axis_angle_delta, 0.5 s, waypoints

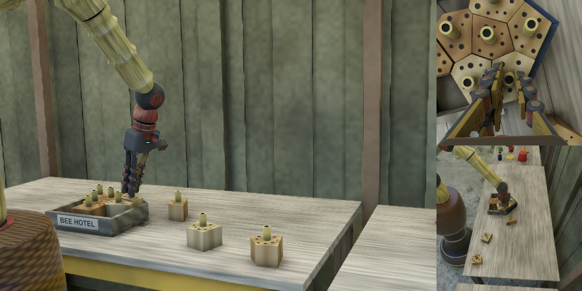R 573 -111 97, 12 30 -95, 92 -39 0, 15. Camera -735 -701 416, 96 24 -15, 24 -97 -3

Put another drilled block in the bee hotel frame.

position: 0.0 0.0 -0.4; rotation: -0.63 -0.27 0.73 0.4; gripper: 3.1
